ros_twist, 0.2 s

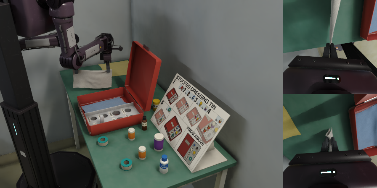R 437 -152 147, 0 0 -100, -75 -66 0, 9. L 308 1 149, 0 0 -100, -76 -65 0, 3. Base. Camera -728 -1167 868, 72 47 -51, 54 -84 0

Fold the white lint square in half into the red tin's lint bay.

right_twist: {linear: {x: 0.014, y: 0.009, z: -0.005}, angular: {x: -0.01, y: 0.00, z: 0.00}}
right_gripper: {position: 0.005}
left_twist: {linear: {x: 0.014, y: 0.009, z: -0.005}, angular: {x: -0.01, y: 0.00, z: 0.00}}
left_gripper: {position: 0.005}
cmd_vel: {linear: {x: 0.006, y: 0.005}, angular: {z: 0.01}}
